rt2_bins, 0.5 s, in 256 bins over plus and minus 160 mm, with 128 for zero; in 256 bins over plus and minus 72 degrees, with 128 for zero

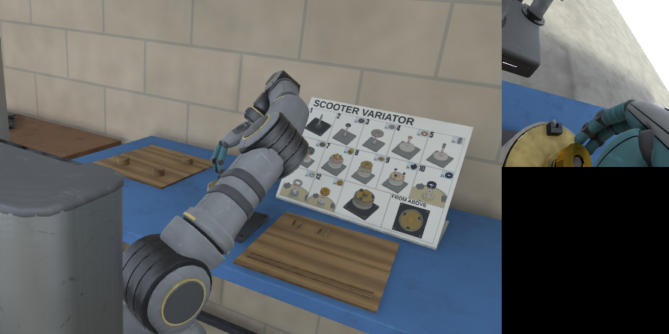R 470 122 129, 1 1 -100, -74 68 0, 35, tips 13 15 104, 20 63 105, 5 63 105. Base. Camera -340 -296 456, 86 40 -32, 45 -89 9

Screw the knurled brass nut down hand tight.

0 128 128 128 128 128 128 166 128 128 128 128 123 128 128 124 128 128 128 128
